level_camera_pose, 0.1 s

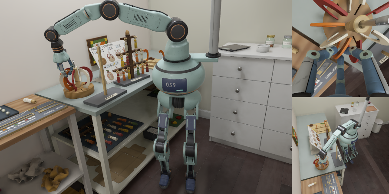R -515 366 1274, 4 98 18, 89 5 -45, 15, tips 0 -16 146, 13 8 146, -13 8 146. Base. Camera 1283, -3 40 92, 100 7 0
R371591568504598518589505455015t500500500i500500500m500500500 B500500500

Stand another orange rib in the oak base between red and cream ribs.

R371589568503598517589505455015
